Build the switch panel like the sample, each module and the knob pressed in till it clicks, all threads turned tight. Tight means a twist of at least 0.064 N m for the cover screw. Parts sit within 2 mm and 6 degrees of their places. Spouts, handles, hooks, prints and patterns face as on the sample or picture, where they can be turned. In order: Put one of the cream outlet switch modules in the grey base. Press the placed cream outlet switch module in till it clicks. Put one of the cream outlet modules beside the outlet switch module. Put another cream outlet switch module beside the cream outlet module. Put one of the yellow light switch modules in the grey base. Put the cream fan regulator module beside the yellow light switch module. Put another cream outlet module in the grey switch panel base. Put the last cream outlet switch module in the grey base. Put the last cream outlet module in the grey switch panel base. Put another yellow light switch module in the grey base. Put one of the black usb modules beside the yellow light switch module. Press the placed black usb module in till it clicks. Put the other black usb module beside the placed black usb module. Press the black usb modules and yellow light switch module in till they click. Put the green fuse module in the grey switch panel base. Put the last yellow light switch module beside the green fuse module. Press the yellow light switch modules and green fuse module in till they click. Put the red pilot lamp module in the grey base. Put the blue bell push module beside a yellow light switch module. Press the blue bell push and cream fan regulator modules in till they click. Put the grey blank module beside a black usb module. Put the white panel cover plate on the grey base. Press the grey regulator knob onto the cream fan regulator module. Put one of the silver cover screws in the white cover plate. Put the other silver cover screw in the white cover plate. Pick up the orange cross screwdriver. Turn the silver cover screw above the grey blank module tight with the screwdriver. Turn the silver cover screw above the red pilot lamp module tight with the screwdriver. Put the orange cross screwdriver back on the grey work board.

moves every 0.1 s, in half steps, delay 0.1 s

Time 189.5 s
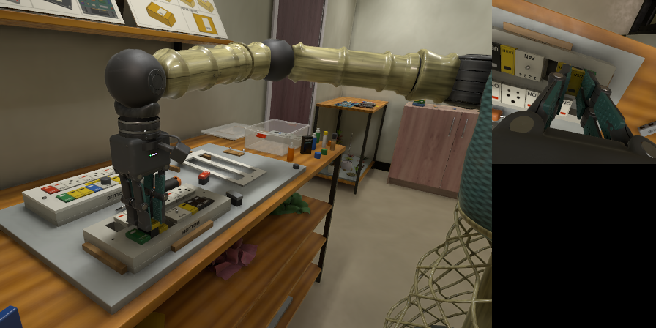C520 R460563363500600500447500415019e520497468

R503518499
hold
hold
R503508499
R503500499
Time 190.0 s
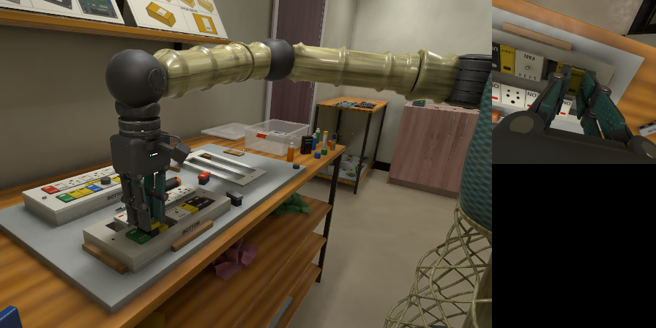C520 R460563363500600499447499415019e520497468

R503498499
R503502499
R503508499
R503516499
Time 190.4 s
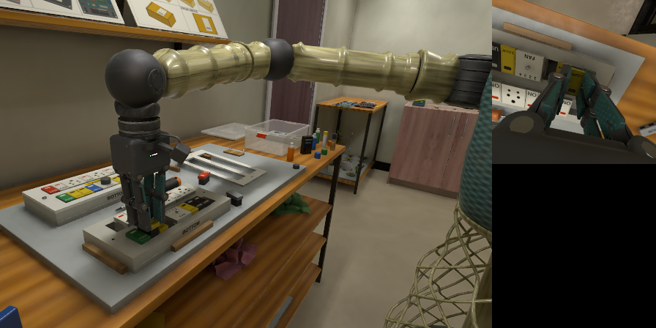C520 R460563363499600500447500415019e520497468

hold
R503518499
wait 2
R502506501
R499498502
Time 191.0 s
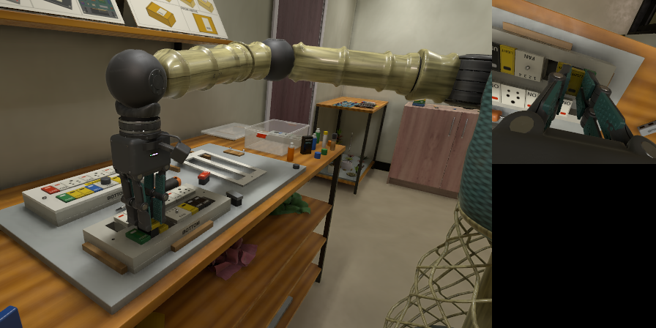C520 R460563363499600499447499415019e520497468

hold
R500500500
R500508500
R500514500
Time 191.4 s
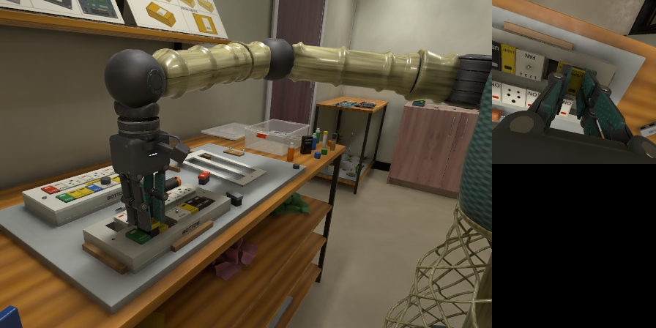C520 R460563363500600500447500415019e520497468

R502514501
hold
hold
R502510501
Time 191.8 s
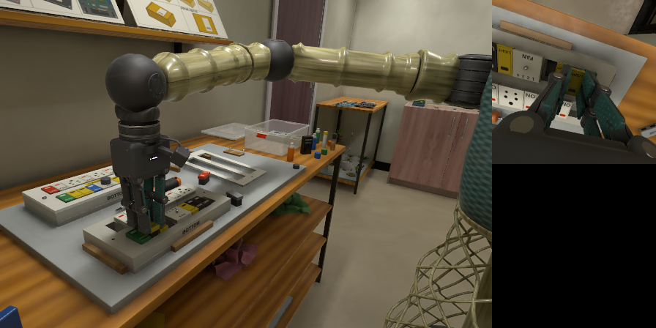C520 R460565363499600500447499415019e520498468

R501516503
R501516503
hold
R501500503
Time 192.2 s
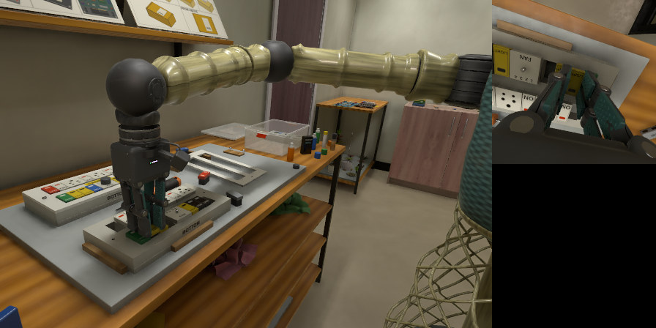C520 R460566363500600499447499415019e520498468

R501496503501500498510
R501494503501500498507
hold
R501498498
R501498498
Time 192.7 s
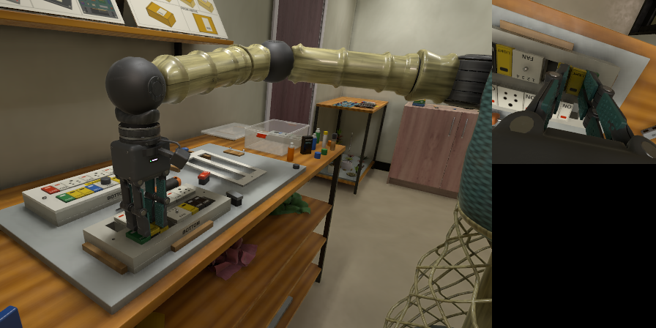C520 R460566364500600499447500415027e520498468

R501486498
R500474500
R500478500
hold
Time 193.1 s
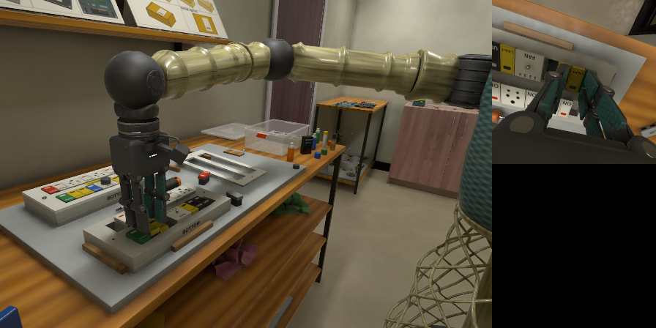C520 R460563364500600500447500415027e520497468

R501500498
hold
hold
hold
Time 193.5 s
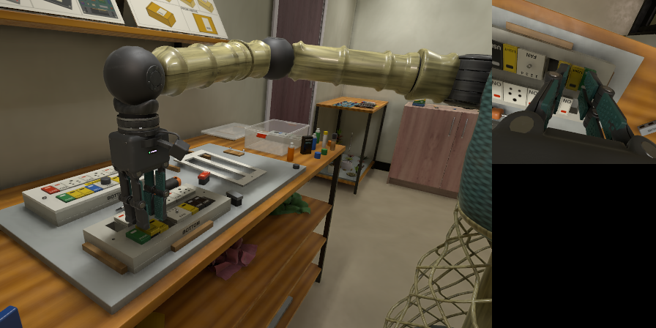C520 R460562363500600500447500415027e520496468

R500500500500500500487
R500502500
R500510500
R500518500
R501522498
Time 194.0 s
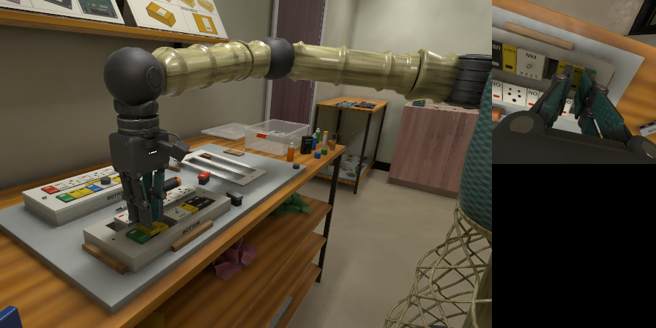C520 R459563364500600500447500415014e520497468

R501524498
R502526501
R502534501
R500534500
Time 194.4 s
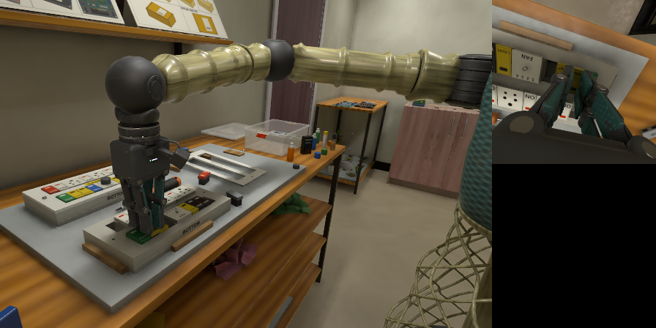C520 R459566363500600499447499415014e520498468

hold
hold
R500510500
R500494500e500500500
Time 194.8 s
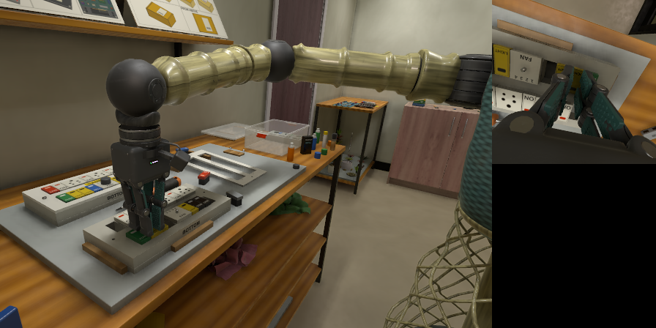C520 R460567363500600499447499415014e520498468

R500482500e501496503
R502472501500500500539e501490503
R505478510e502488511
R507492522500496500500e504498525
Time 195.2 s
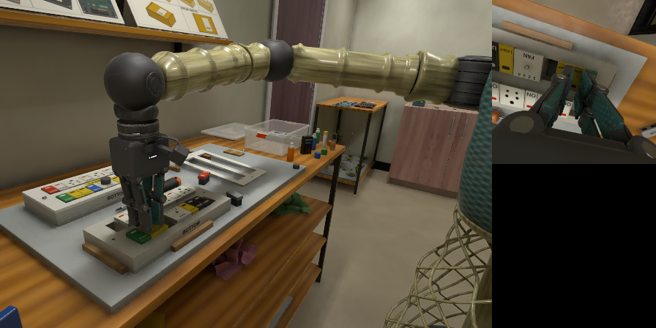C520 R460563364500600500447500415022e520497469

R510498544500492500500
R516500565500492500500
R522500586500492500500
R523498599500490500500
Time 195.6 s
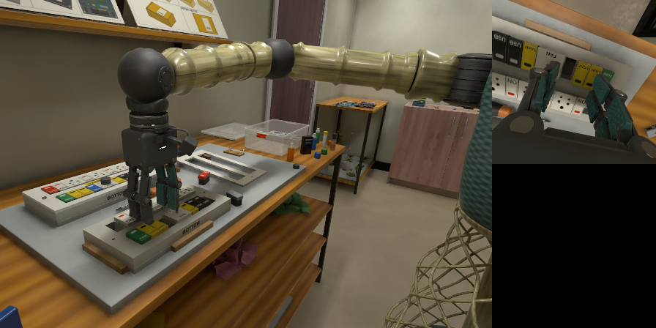C520 R462563373500600500450500413053e522497478

R526498604500490500500
R528498605501492498500e539502596
R528498605501492498500e542504593
R526500602501490498500e546504589
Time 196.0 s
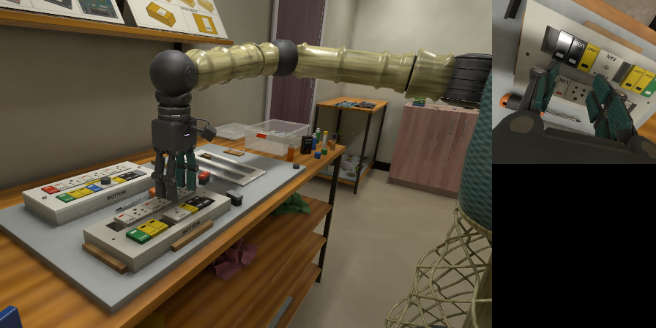C520 R467562395499600500457499410053e529496499

R526500604501490498500e549502586
R526500604501492498500e552502583
R526498602501492498500e556504583
R526500598503492499500e552506571
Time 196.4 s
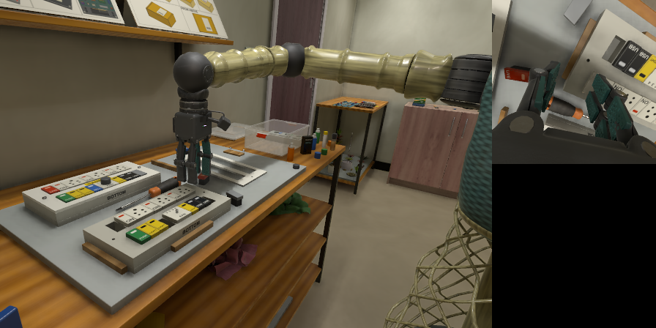C520 R473563418500600499463499407053e540497519

R520510583503490499500
R517518563500490500500
R511518542500494500500
R509512524501496498500
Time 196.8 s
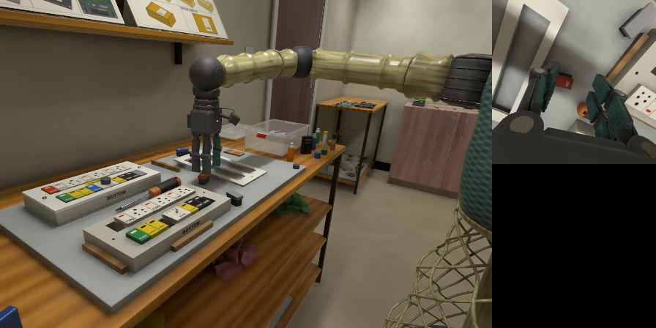C520 R477565436500600499470499405053e551498532

R505506510
hold
hold
R501498498
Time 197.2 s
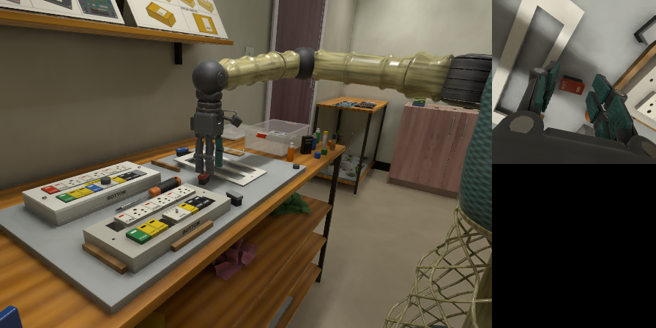C520 R478566440500600500472500404053e553499535

hold
hold
R501498498
R499498497
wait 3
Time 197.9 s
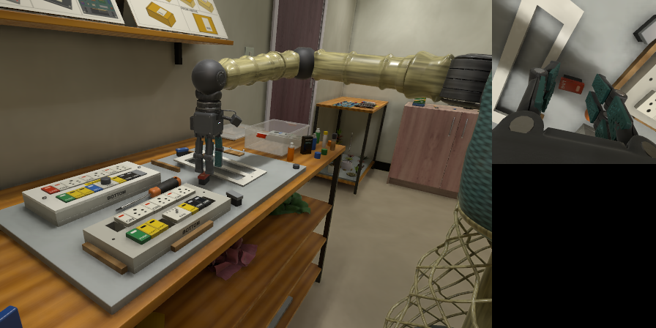C520 R478566440500600500472500404053e553499534

R503506499
R503514499
R503518499
R500520500
R500516500
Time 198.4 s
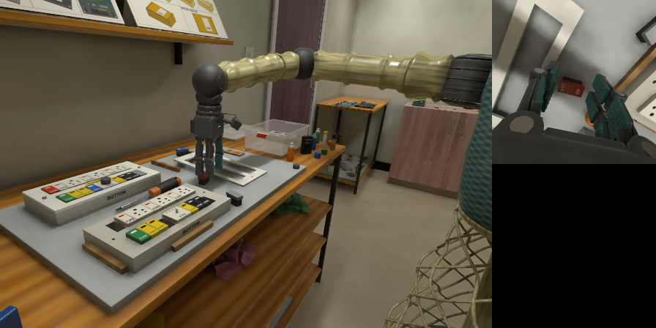C520 R478569440500600500472500404053e553499534

R501510498
R501504498
hold
R500500500501500503479
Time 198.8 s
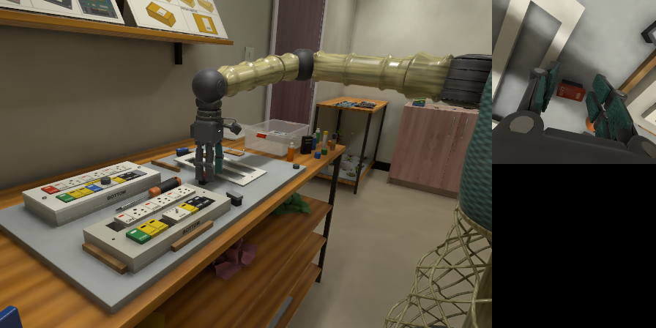C520 R478572440500600500472500404053e553500534

hold
R501498498500500500500
hold
hold
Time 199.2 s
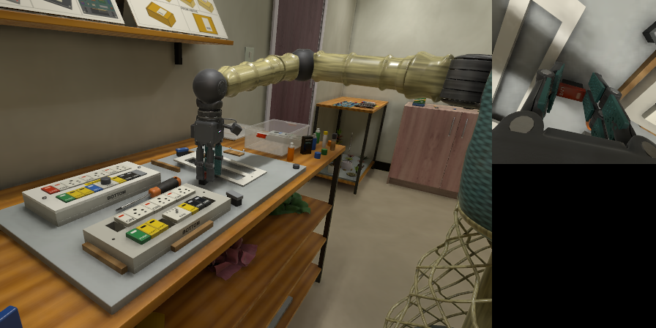C520 R478572440500600500472500404041e553500534

hold
R503488499
R501474498
R498458493500508500500
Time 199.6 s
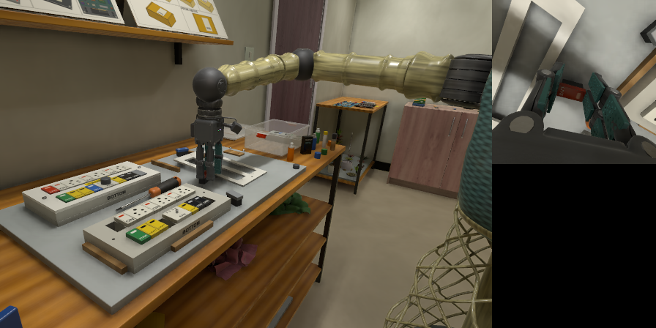C520 R478570440500600500472500404041e553500534

R494450485500516500500e492490491
R488456475500526500500
R481468462500534500500
R477482450502538501500
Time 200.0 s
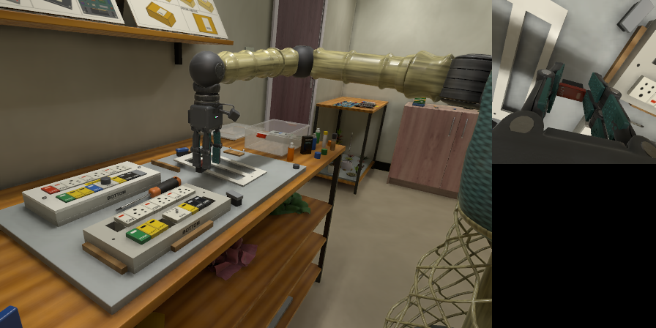C520 R476561436500600500458500409041e551497532

R473494442502538501500
R472500440500536500500
R472500440500536500500
R472500440499536502500
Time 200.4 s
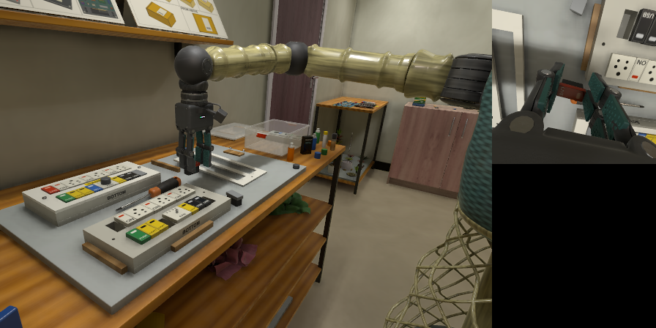C520 R470559424500600500434501425041e543495522

R470500439499536502500e467502449
R472500440499538502500e469506449
R471500442499538502500
R471498442499536502500
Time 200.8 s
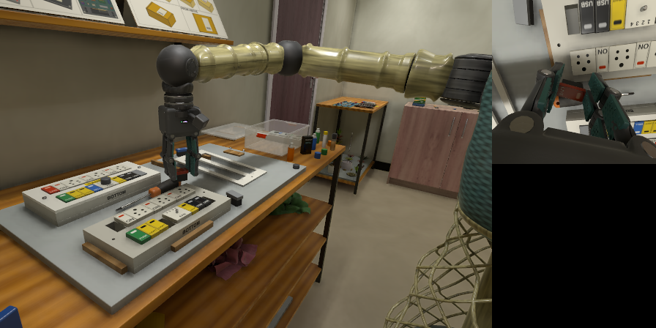C520 R464560410500600500415500447041e535495510

R472498440500536500500
R472498440502538501500
R472500440501536503500
R472498440499536502500
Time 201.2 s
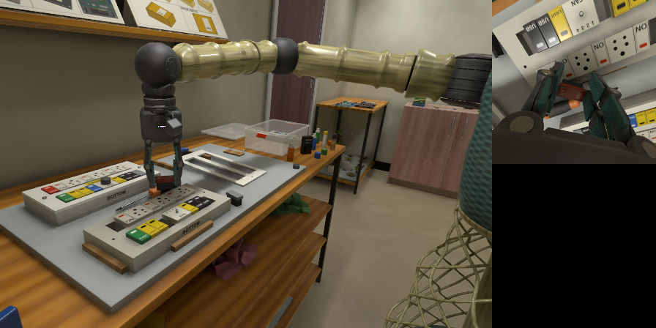C520 R458559397501600500404501473041e529494497

R472498440499536502500
R472500440499536502500
R472500440499538502500
R471500442500538500500
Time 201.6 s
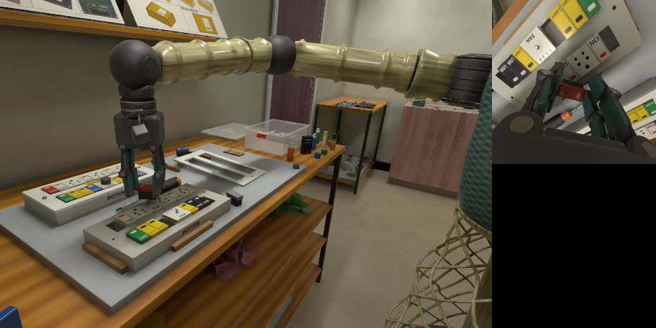C520 R451559384500600500400500501041e524494483

R471500442500536500500e485506433
R472500440501536503500e487510434
R475498443501536503500e488506435
R478498452499536502500
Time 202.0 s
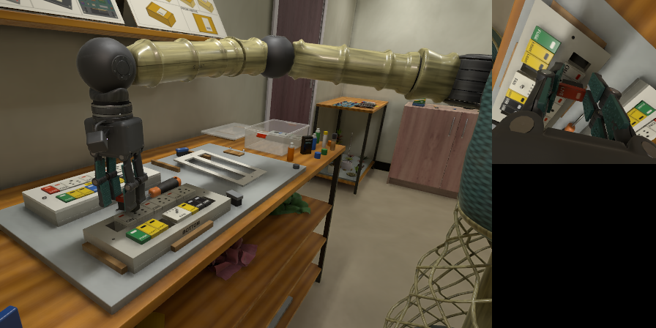C520 R445559371501600500404501529041e520495468

R483500463499536502500
R487502477499530502500
R494508485499520502500
R498506493500510500500
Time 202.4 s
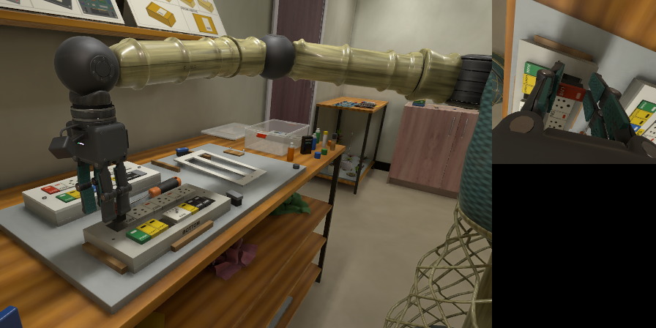C520 R441560364500600500414500551041e518495457

hold
hold
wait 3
R499500502
hold
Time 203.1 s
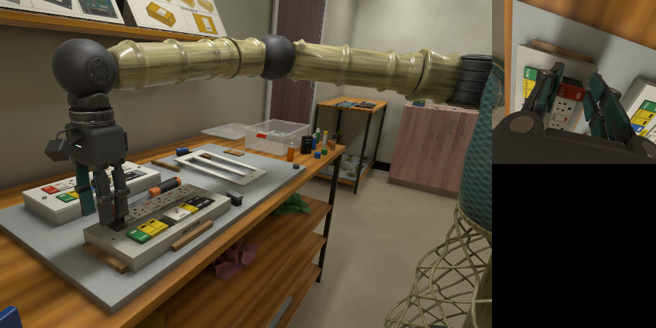C520 R441561364500600500415500553041e518496456

R502500501
hold
hold
R503504499
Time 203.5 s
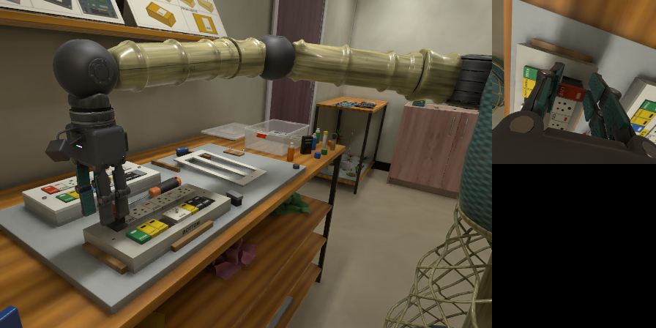C520 R441561364500600500415500553041e518496457

R503508499
R502512501
R500512500
R501516498
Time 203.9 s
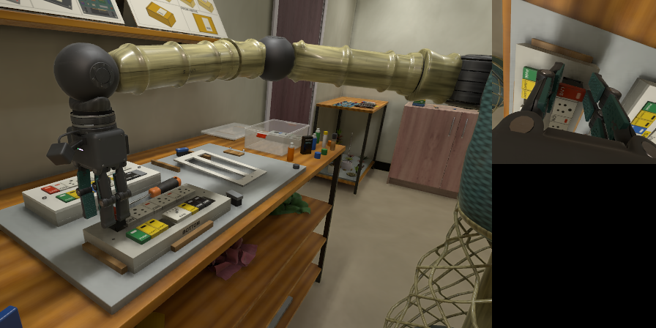C520 R442562364500600500415500553041e518497457

R501518498
R502514501
R502514501
hold
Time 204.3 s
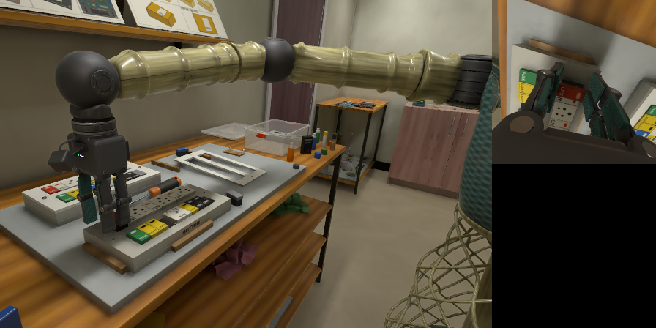C520 R441565364500600500415500553041e518498457

hold
R502516501
R502528501
R502538501
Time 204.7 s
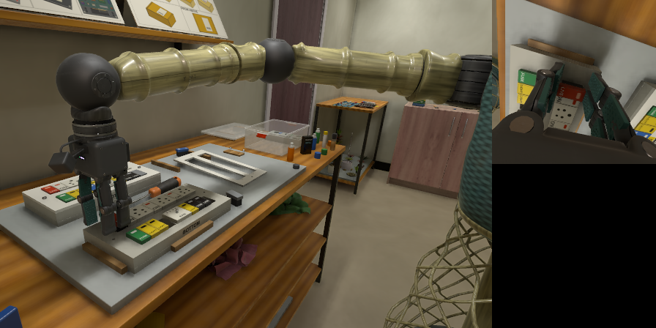C520 R442566364500600500415500553041e518498456

R502536501
R502536501
R502536501
hold
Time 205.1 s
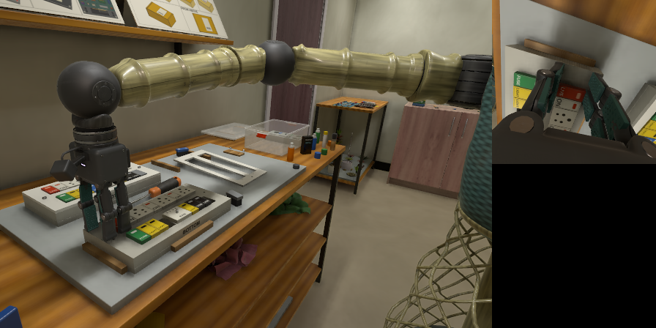C520 R441568364500600500415500553041e518499456

hold
R502514501
R502500501500500500510
R502498501500500500507
hold
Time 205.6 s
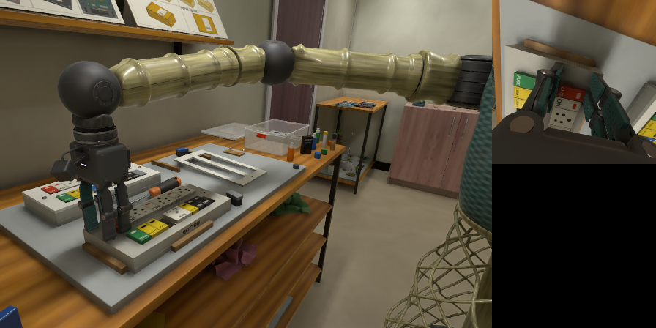C520 R442568364500600500415500553046e518499457

hold
R500496500
R500488500
R500478500500500500504
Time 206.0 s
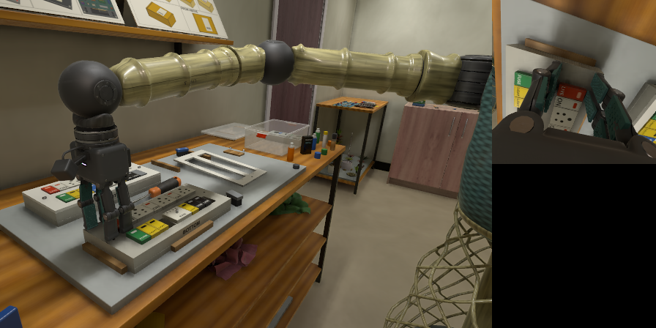C520 R442568364500600500415500553048e518499457

R501480509500496500500
R500490523500490500500
R501496547500482500500
R502498568501478498500
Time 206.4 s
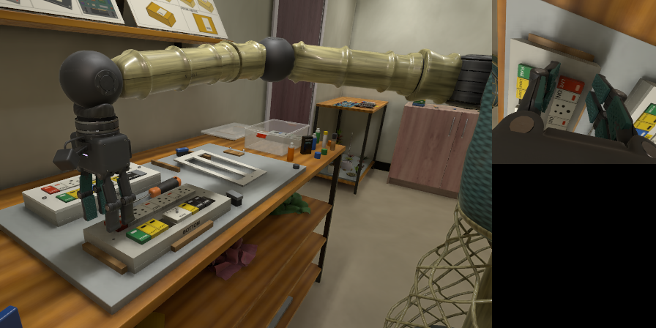C520 R442564366499600500413500550052e519497459

R504498588501476498500
R504500601500476500500
R504500607500476500500e522508592
R504498607501476498500
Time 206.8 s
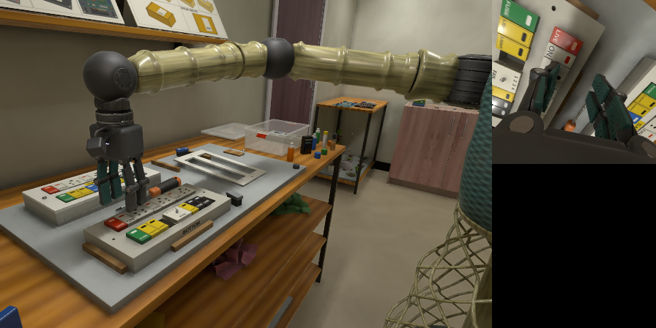C520 R442564385499600500406499534052e521496475

R502500606501476498500
R502500606500476500500
R504500607500476500500
R504498607501476498500
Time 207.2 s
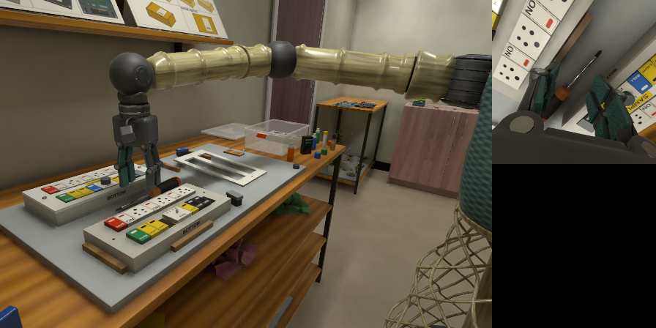C520 R442564408499600500401499516052e527497494

R504498607501476498500
R504500605500476500500
R504500607500476500500e537506565
R504500607501476498500e538512562
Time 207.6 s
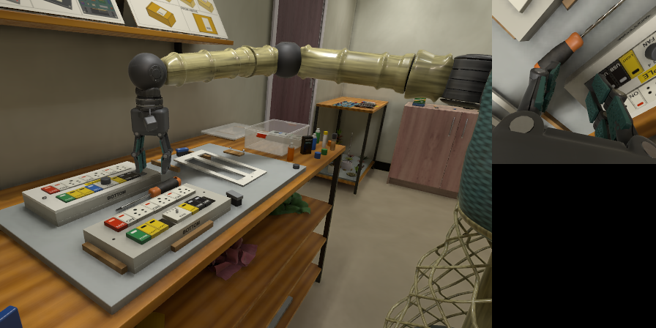C520 R443564432499600500400499497052e535497510

R504500607501478498500
R504498607500478500500
R504496605502476501500
R504498605502476501500
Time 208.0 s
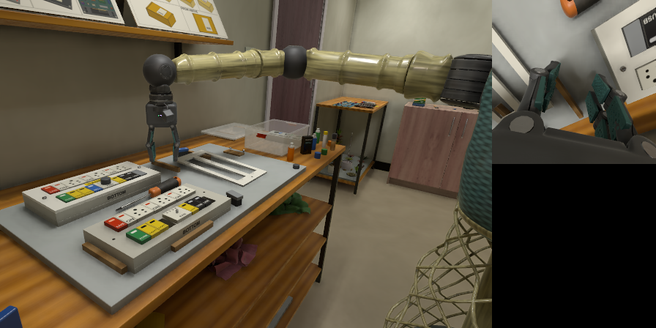C520 R443564456500600499402500479052e544498523

R502500604500476500500
R504500607501476498500
R504498605501476498500e534508537
R504498599500476500500e531508534
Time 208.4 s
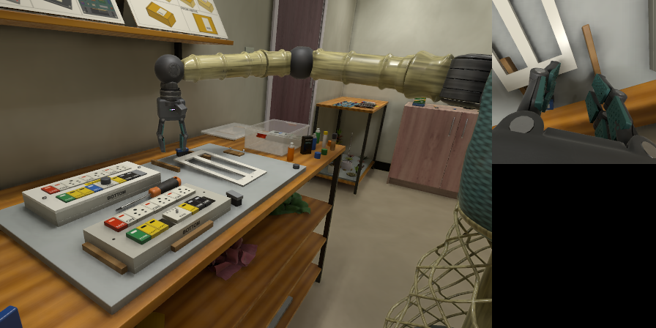C520 R444565480500600500408500461052e552498533

R503502585502476501500e528508529
R503502566502478501500
R502506543500482500500
R503508522500486500500
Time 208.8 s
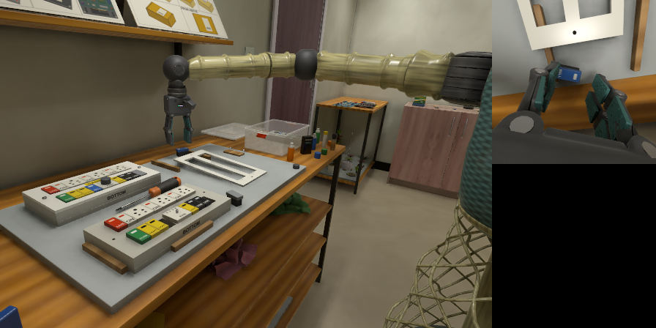C520 R444565499500600500416500445052e558500540

R501504509
R501500503502498501500
R501498498
hold
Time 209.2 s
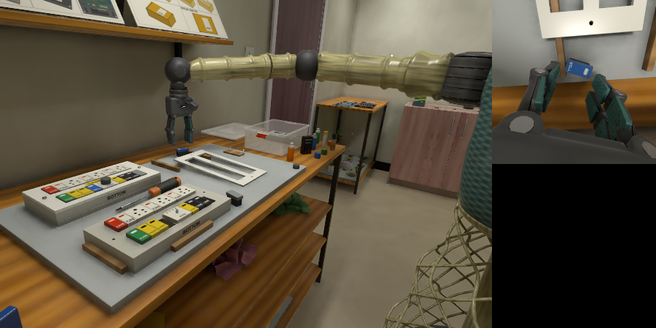C520 R444566502500600500420500440052e559500541

hold
hold
R501504498
R499510496
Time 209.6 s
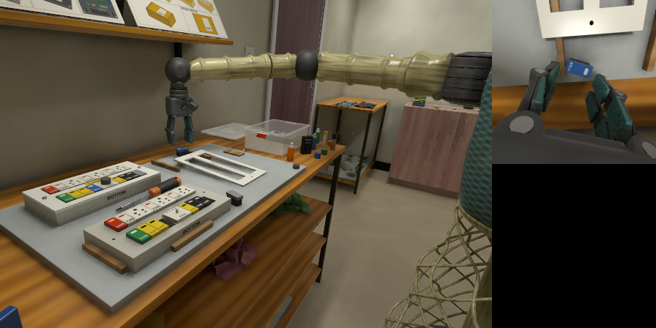C520 R444566502500600500420500440052e559500540

R499516497
R501518498
R501514498
R501510498
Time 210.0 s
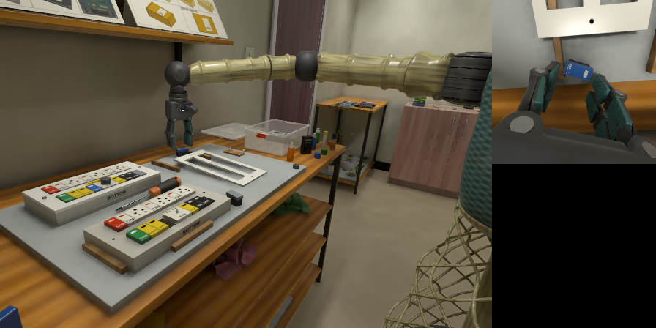C520 R444570502500600500420500440052e558501540

hold
hold
R503498499500502500479
hold
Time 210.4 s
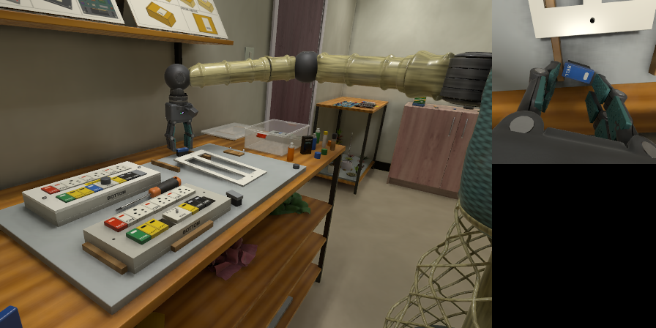C520 R444571502500600500420500440052e558502540

R500498500
hold
hold
hold
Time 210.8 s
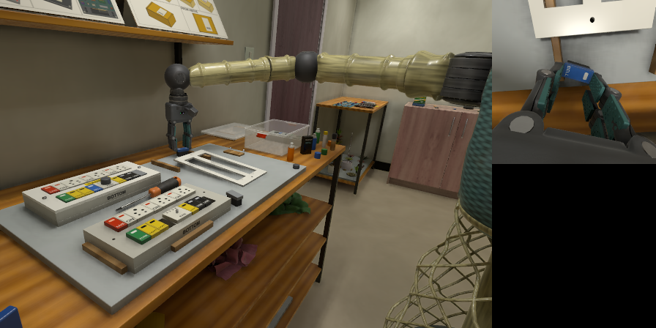C520 R444571502500600500419500441041e558502540

R501486498
R501474496
R505458487500504500500
R505448474500512500500
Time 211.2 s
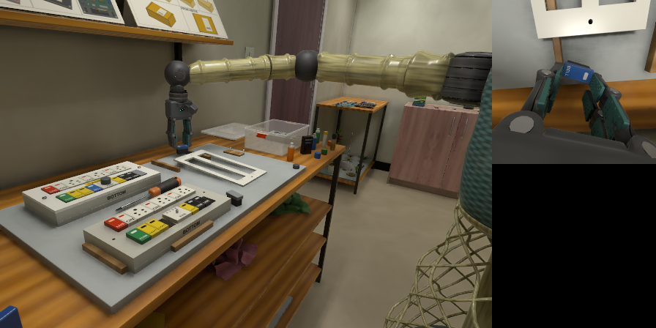C520 R444568501500600500419500441041e558501540

R508446452500518500500
R513454431500524500500
R516472410500526500500
R518490398501526498500e478500478
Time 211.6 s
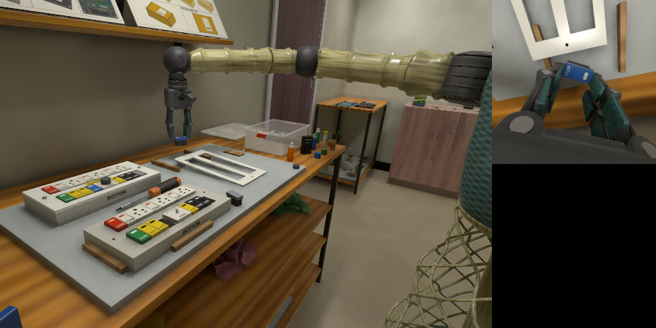C520 R446558490499600500411499454041e558497539

R520498393501526498500
R520500391500526500500
R520500391500526500500
R520498391500526500500
